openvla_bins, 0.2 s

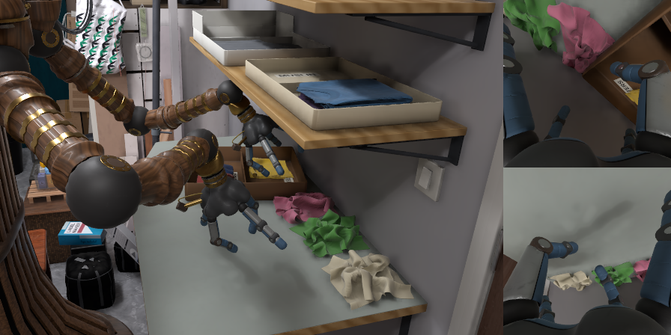R -24 182 1223, 34 82 46, 63 -56 55, 55, tips 0 -37 179, 146 0 157, 0 37 179, -145 0 159. L 102 -24 1557, 61 75 25, -79 56 23, 119, tips 0 69 179, 146 0 157, 0 -69 179, -146 0 158. Camera 1552, 3 -91 -41

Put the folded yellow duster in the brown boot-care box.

128 128 128 128 128 128 71 128 128 128 128 128 128 128 128 128 128 128 128 120 129 114 134 127 118 156 128 128 128 128 128 128 128 128 128 128 128 128
